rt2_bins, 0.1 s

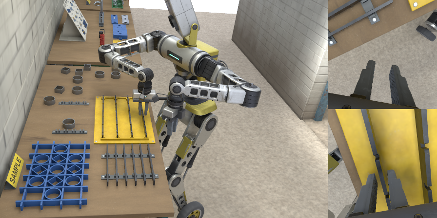R 294 18 37, 0 1 -100, 87 -49 -1, 18. L 373 333 142, 1 2 -100, -93 -36 -2, 24. Base. Camera 1222 1248 975, -56 -65 -51, -79 61 10

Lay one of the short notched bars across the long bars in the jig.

0 129 125 140 128 128 128 207 144 124 125 131 129 115 200 128 128 128
